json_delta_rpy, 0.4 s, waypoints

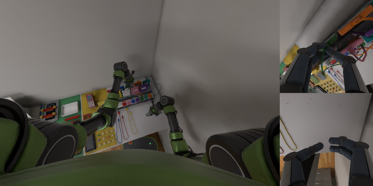R 349 -98 103, 0 0 -100, 35 -94 0, 12, tips 0 -15 129, 12 14 130, -12 14 130. L 591 126 178, 20 12 -97, -47 -86 -20, 0, tips 0 5 142, 12 -7 145, -12 2 141. Base. Head 3 62. Camera 94 2 953, 47 2 -88, 5 -100 0

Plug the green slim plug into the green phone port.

{"right": {"position": {"x": 1.1, "y": 0.2, "z": -0.2}, "rotation": {"roll": -0.1, "pitch": 0.4, "yaw": -0.1}, "thumb": {"thumb_x": 0.0, "thumb_y": 0.4, "thumb_z": -0.2}, "index": {"index_x": 0.0, "index_y": -1.0, "index_z": -0.4}, "middle": {"middle_x": 0.0, "middle_y": -1.0, "middle_z": -0.4}}, "left": {"position": {"x": 0.0, "y": 1.1, "z": -16.4}, "rotation": {"roll": -0.1, "pitch": 0.3, "yaw": 0.5}, "thumb": {"thumb_x": 0.0, "thumb_y": -29.8, "thumb_z": -21.9}, "index": {"index_x": 0.0, "index_y": 29.2, "index_z": -17.0}, "middle": {"middle_x": 0.0, "middle_y": 15.8, "middle_z": -10.2}}, "base": {"forward": 0.1, "left": 0.0, "turn_left": 0.0}, "head": {"pan": -0.1, "tilt": 0.0}}
